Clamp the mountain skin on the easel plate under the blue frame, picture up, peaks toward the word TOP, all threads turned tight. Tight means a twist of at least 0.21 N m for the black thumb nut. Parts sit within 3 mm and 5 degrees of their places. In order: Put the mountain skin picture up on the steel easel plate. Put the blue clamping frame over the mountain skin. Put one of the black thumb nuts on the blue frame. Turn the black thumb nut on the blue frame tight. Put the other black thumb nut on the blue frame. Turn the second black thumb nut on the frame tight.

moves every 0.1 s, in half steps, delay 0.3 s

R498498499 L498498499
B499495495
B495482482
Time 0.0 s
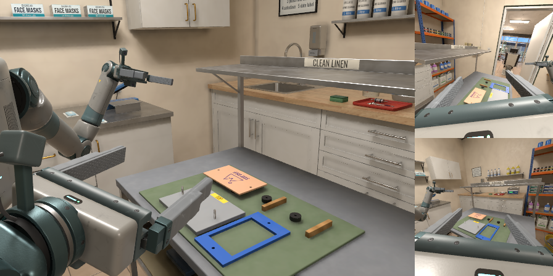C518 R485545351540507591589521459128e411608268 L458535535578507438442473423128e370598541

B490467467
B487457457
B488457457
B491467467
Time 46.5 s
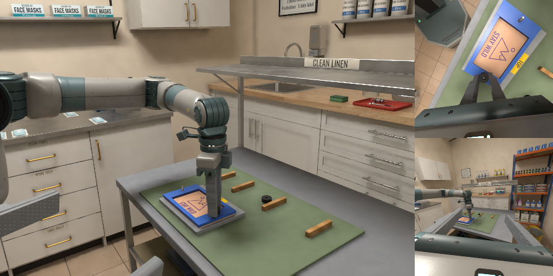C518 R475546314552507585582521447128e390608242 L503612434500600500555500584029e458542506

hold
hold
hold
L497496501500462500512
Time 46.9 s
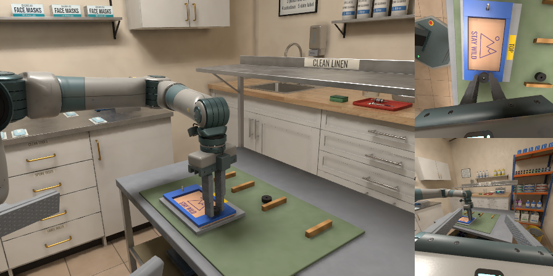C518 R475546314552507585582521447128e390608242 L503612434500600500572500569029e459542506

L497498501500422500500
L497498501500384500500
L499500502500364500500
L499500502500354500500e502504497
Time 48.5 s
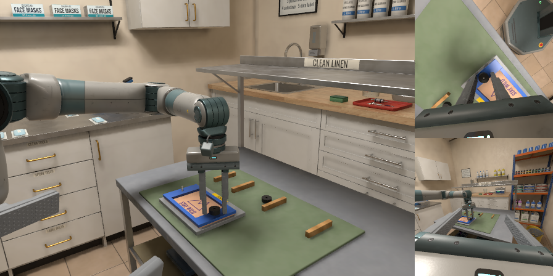C518 R475546314552507585582521447128e390608242 L503612434500600500402500480041e458547505

L497500501500346500500e499512497
L497498501500346500500
L500498500500346500500
L497498501500346500500
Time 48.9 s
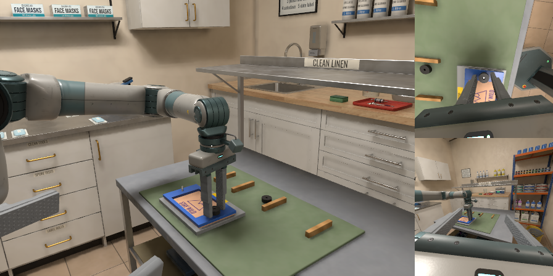C518 R475546314552507585582521447128e390608243 L503612434500600500458500409041e458550505

L499500502500346500500
L499498502500346500500
L497498501502346501500e500516496
L497498501500348500500
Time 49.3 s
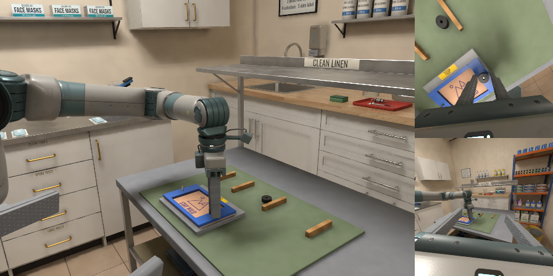C518 R475546314552507585582521447128e390608243 L503612434500600499539499408041e457552505

L497498501502348501500
L497498501500356500500
L500498500500368500500
L499500502500408500500e500510496
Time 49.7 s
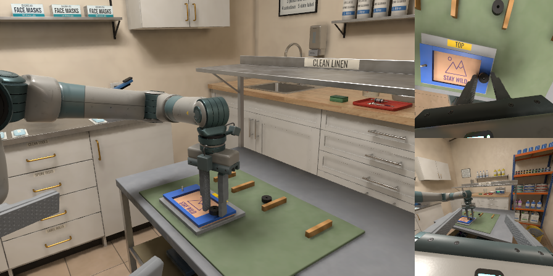C518 R475546314552507585582521447128e390608242 L503612434500600500594500467041e457554505

L499498502500448500500
L497498501
hold
hold
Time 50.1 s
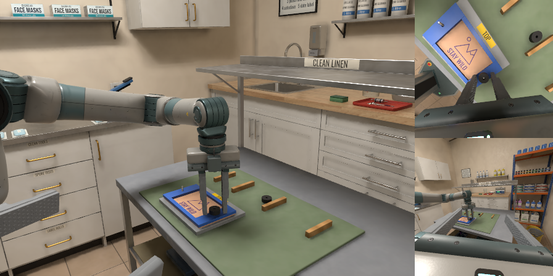C518 R475546314552507585582521447128e390608242 L503612434500600500599500514041e457556504

hold
L497498501500538500483
L499498502500578500500
L497498501500616500500
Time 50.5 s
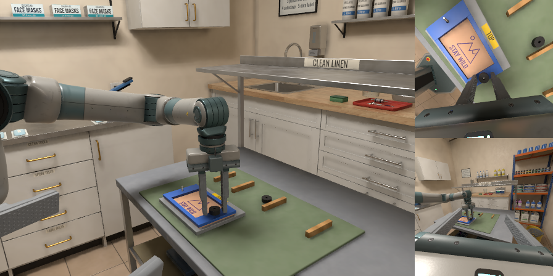C518 R475546314552507585582521447128e390608243 L503612434500600500599500517041e457556504

L497498501500636500500
L497498501500646500493e505476503
L497498501500652500500
L497498501500654500504
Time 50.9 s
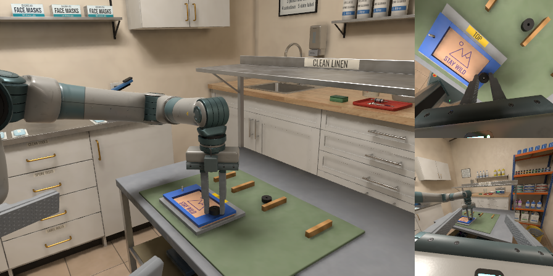C518 R475546314552507585582521447128e390608243 L503612434500600500591500458029e457555504

L497498501500654500500
L497498501498654499500
L497498501498654499500
L497498501498654499500
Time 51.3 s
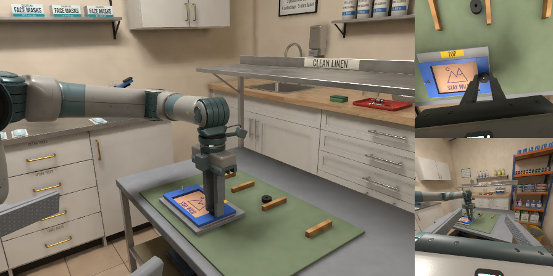C518 R475546314552507585582521447128e390608242 L503612434500600500531500405029e458551505

L497498501498654499500
L497498501498654499500
L497498501498654499500e501484503
L497498501500654500500
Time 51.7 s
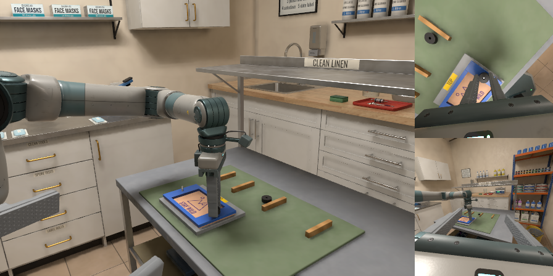C518 R475546314552507585582521447128e390608242 L503612434500600500450500414029e458550505

L497498501500654500500
L497498501500652500500
L499498502500652500500
L499498502500654500500
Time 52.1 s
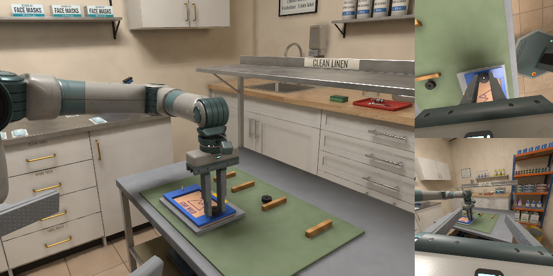C518 R475546314552507585582521447128e390608242 L503612434500600500405500469029e458547506

L499498502500654500500e502486501
L499498502500654500500
L499498502500654500500
L499498502498654499500
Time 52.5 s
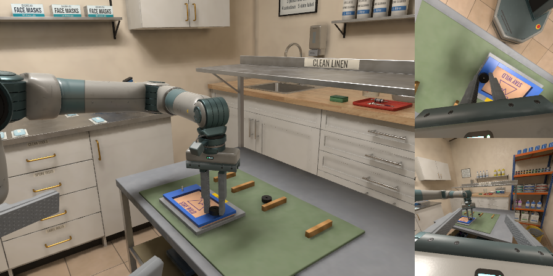C518 R475546314552507585582521447128e390608243 L503612434500600500419500558029e458546506

L499498502498654499500
L497498501498654499500
L497498501498652499500e503486499
L497498501498646499500
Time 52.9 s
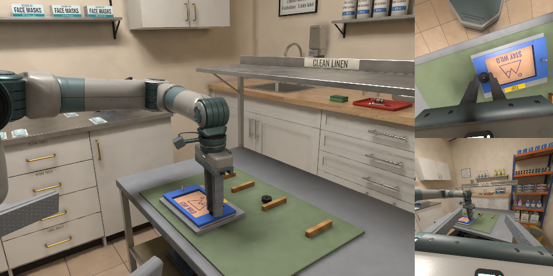C518 R475546314552507585582521447128e390608243 L503612434500600500489500599029e458544506

L497498501498630499500
L497498501498592499500
L497498501500552500500
hold
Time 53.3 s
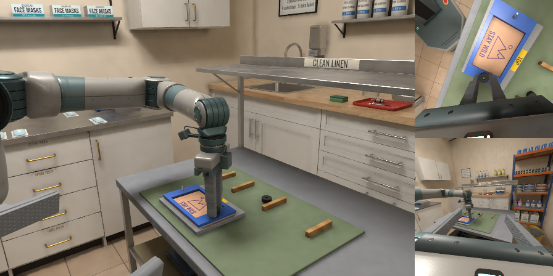C518 R475546314552507585582521447128e390608243 L503612434500600500561500579029e458542506

hold
L499498502500502500500
hold
hold
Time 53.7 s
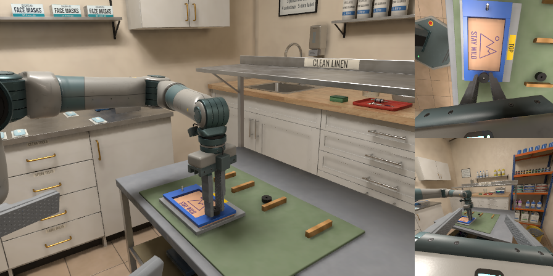C518 R475546314552507585582521447128e390608243 L503612434500600500572501569029e458541506

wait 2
L499498502500462500512
L499498502500422500500
L497500501500382500500
L497500501500362500500
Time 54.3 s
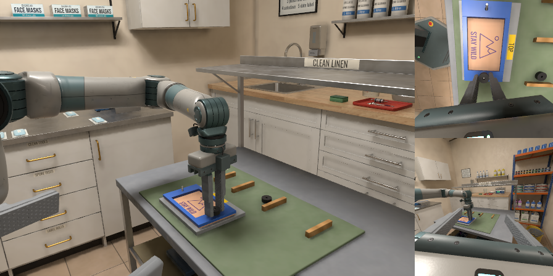C518 R475546314552507585582521447128e390608243 L503612434500600500570500571041e458542506

L498498499500352500500e501506498
L498498499500348500500
L497498501500348500500
L497498501500348500500
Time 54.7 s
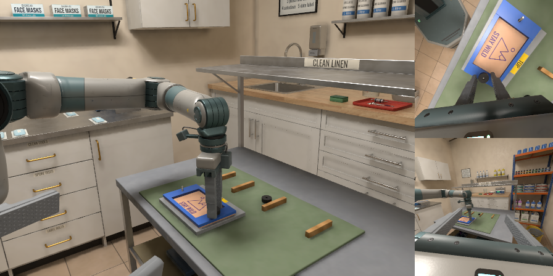C518 R475546314552507585582521447128e390608243 L503612434500600500500500600041e458543506

L497500501500346500500
L497498501500346500500
L497498501500346500500
L497498501500346500500e498512499
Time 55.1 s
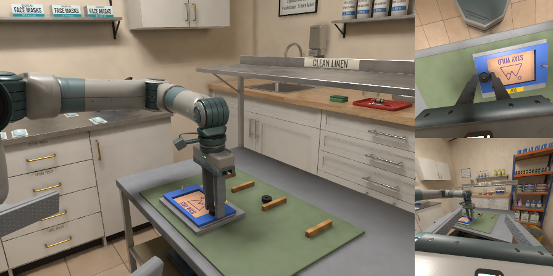C518 R475546314552507585582521447128e390608242 L503612434500600500433500575041e458545506

L499500502500346500500
L499498502500346500500
L499500502500346500500
L497498501500348500500e501508498
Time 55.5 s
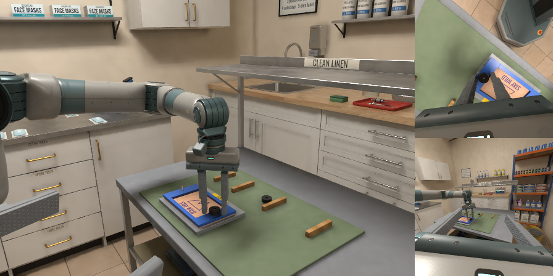C518 R475546314552507585582521447128e390608243 L503612434500600500400500500041e458547506

L497498501500348500500
L497498501500348500500
L497498501500346500500
L497500501500346500500
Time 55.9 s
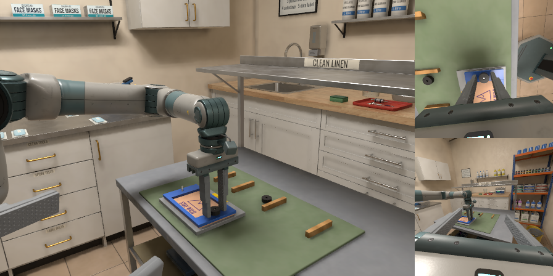C518 R475546314552507585582522447128e390608242 L503612434500600500440500420041e458548505

L500498500500346500500
L499498502500346500500
L499498502500346500500
L497498501500346500500
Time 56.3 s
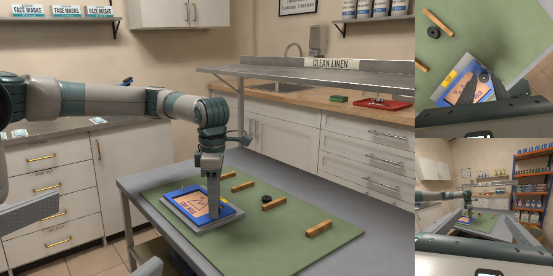C518 R475546314552507585582521447128e391608242 L503613434500600500520500402041e457551505

L497500501500346500500e501512494
L497500501500348500500
L499498502502354501500
L497498501500370500500
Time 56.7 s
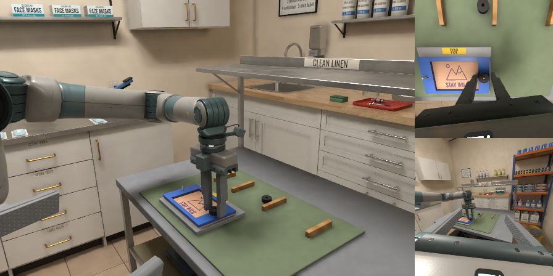C518 R475546314552507585582521447128e391608242 L503613434500600499580500440041e457554505

L498498499500408500500
L497500501500448500500
hold
L499498502
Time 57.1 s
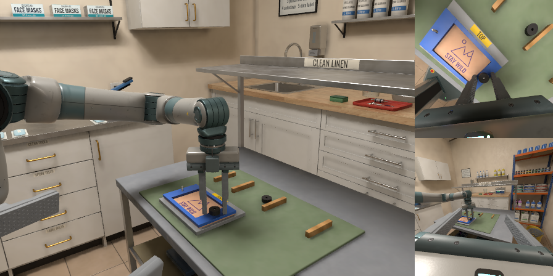C518 R475546314552507585582521447128e391608242 L503613434500600500599500512041e457556504

hold
hold
L497498501500538500483
L497498501500578500500
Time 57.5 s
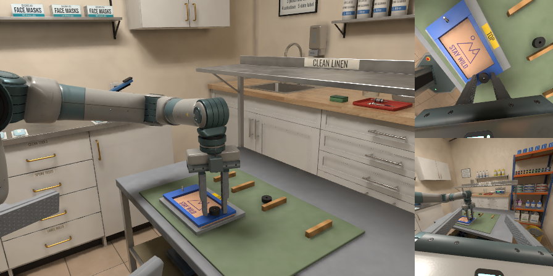C518 R475546314552507585582521447128e391608242 L503613434500600500598500518041e457556504

L497498501500618500500
L497498501500638500500
L497498501500648500500
L497498501498652499493e502478504
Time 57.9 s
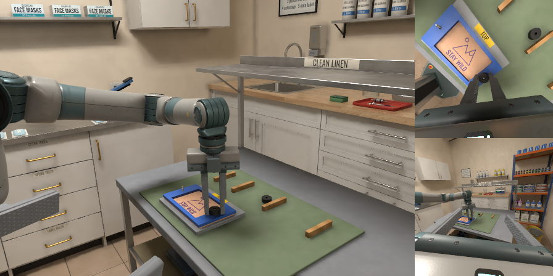C518 R475546314552507585582521447128e391608242 L503613434500600500599500486029e457555504

L497498501498654499504
L497498501498654499500
L497498501498654499500
L497498501498652499500
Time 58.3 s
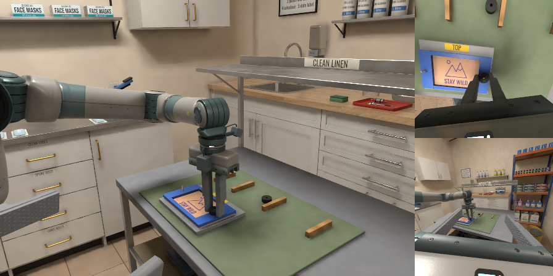C518 R475546314552507585582521447128e390608242 L503613434500600500558500419029e457552505

L497498501498652499500
L497498501498654499500
L497498501498654499500
L497498501498654499500e502484501
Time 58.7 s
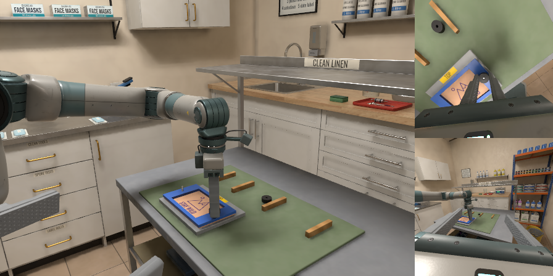C518 R475546314552507585582521447128e390608242 L503613434500600500479500402029e458550505

L497496501500654500500
L497496501500654500500
L497496501500654500500
L497496501500654500500
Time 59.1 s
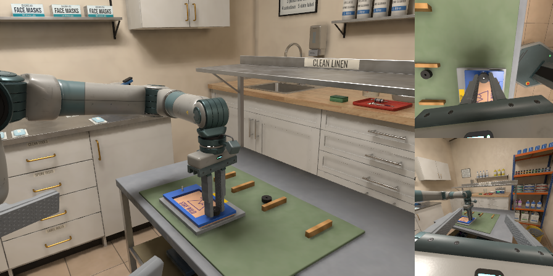C518 R475546314552507585582521447128e390608243 L503613434500600500409500459029e458548506

L497496501500654500500
L497496501500654500500
L499496502500654500500e505482499
L499496502500654500500
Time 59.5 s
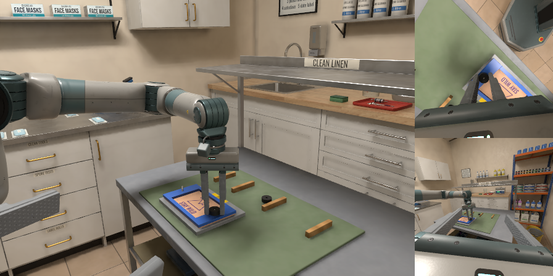C518 R475546314552507585582521447128e390608243 L503613434500600500405500530029e458546506

L499496502500654500500
L499496502500652500500
L497496501500652500500
L497496501498652499500
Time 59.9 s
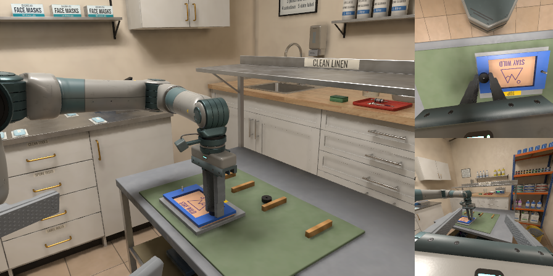C518 R475546314552507585582522447128e391608242 L503613434500600500468500595029e458544506

L497496501498646499500
L497496501498632499500e504484498
L497496501500594500500
hold
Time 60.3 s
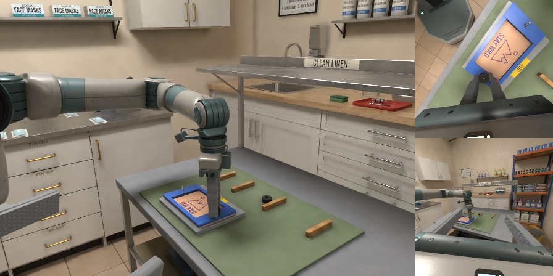C518 R475546314552507585582521447128e391608242 L503613434500600500538500592029e458543506

L497496501500522500500
hold
hold
hold
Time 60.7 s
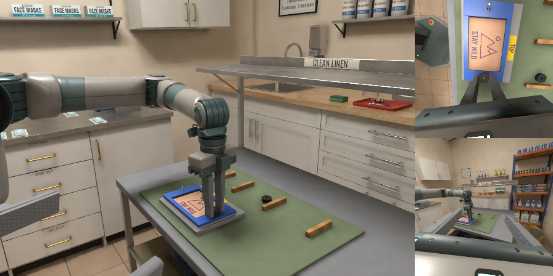C518 R475546314552507585582521447128e391609242 L503613434500600500572500569029e459541506

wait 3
L497494501
hold
hold
L498494499500472500512
L498496499500440500500
L498496499500402500500
L499500502500374500500
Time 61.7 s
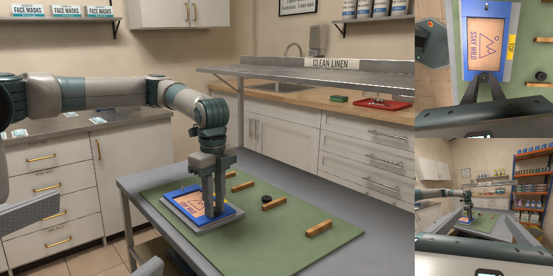C518 R475546314552507585582521447128e391609242 L503613434500600500568500573041e459541506

L499500502500358500500
L499500502500350500500
L497498501500348500500
L497498501500346500500
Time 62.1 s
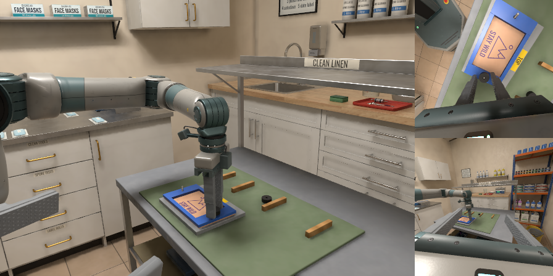C518 R475546314552507585582521447128e391609242 L503612434500600500519500598041e459542506

L497498501500346500500
L497500501500346500500
L499498502500346500500e498508499
L499498502500346500500
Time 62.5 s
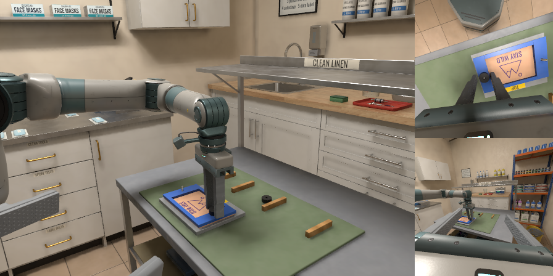C518 R475546314552507585582521447128e391609242 L503612434500600500432500574041e458545506

L499498502500346500500
L497500501500348500500
L497500501500348500500
L497498501500348500500
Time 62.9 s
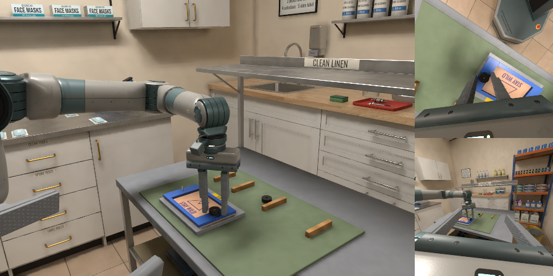C518 R475546314552507585582521447128e390608243 L503612434500600500400500499041e458546506

L497498501500346500500e497512501
L497498501500348500500
L497498501500364500500
L499498502500386500500
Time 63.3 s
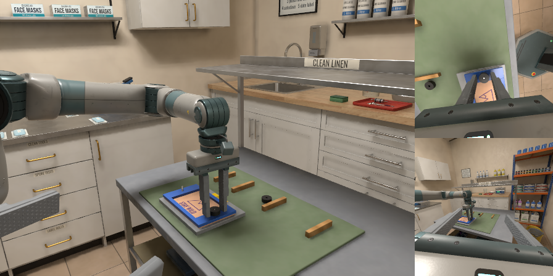C518 R475546314552507585582521447128e390608243 L503612434500600500433499426041e458549505

L499498502500426500500
L499500502500460500500
hold
hold
